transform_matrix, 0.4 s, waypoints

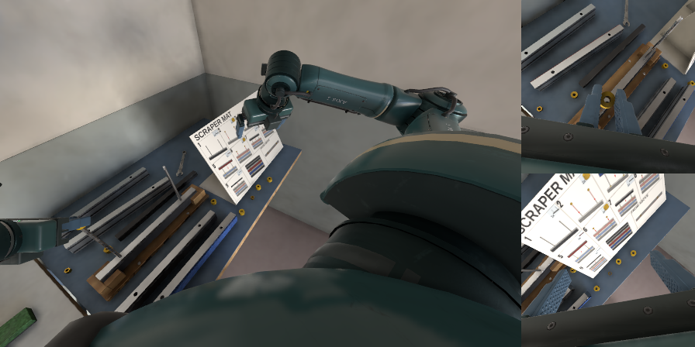R 449 -364 308, 51 -15 -85, -30 -96 0, 110. L 520 107 235, 52 -44 -74, -65 -76 0, 19. Base. Camera 89 -54 606, 53 -46 -71, -66 -75 0
right matrix: 0.810 -0.296 0.506 0.449 -0.253 -0.955 -0.153 -0.364 0.528 -0.004 -0.849 0.308; gripper: 0.110
left matrix: 0.562 -0.645 0.517 0.520 -0.475 -0.764 -0.437 0.107 0.677 0.000 -0.736 0.235; gripper: 0.019
base: 0.000 0.000 0.000

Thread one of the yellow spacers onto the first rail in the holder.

right matrix: 0.807 -0.300 0.509 0.449 -0.261 -0.954 -0.149 -0.364 0.530 -0.012 -0.848 0.307
left matrix: 0.568 -0.639 0.519 0.519 -0.470 -0.770 -0.432 0.107 0.675 0.001 -0.738 0.236; gripper: 0.015
